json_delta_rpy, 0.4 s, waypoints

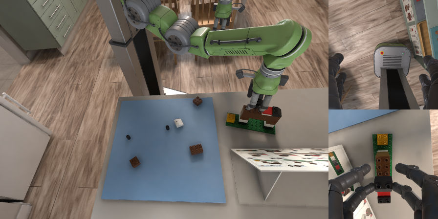R 601 -296 1014, -1 0 -100, -14 99 0, 40, tips 19 -28 147, 18 28 147, -18 21 146, -18 -21 146. L 370 118 987, 0 0 -100, 0 -100 0, 126, tips 18 74 147, 18 -74 147, -18 -74 147, -18 74 147. Base. Camera 526 -744 1565, -33 46 -83, 90 42 -13

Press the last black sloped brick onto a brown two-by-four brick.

{"right": {"position": {"x": 0.4, "y": 0.0, "z": -20.1}, "rotation": {"roll": 0.0, "pitch": 0.1, "yaw": 0.5}, "thumb": {"thumb_x": 0.0, "thumb_y": 0.5, "thumb_z": -0.1}, "index": {"index_x": 0.0, "index_y": 0.3, "index_z": 0.1}, "middle": {"middle_x": 0.0, "middle_y": -16.7, "middle_z": -6.0}, "ring": {"ring_x": 0.0, "ring_y": 16.8, "ring_z": -5.9}}, "left": {"position": {"x": 0.2, "y": -0.1, "z": 0.0}}, "base": {"forward": -0.1, "left": 0.0, "turn_left": 0.0}}
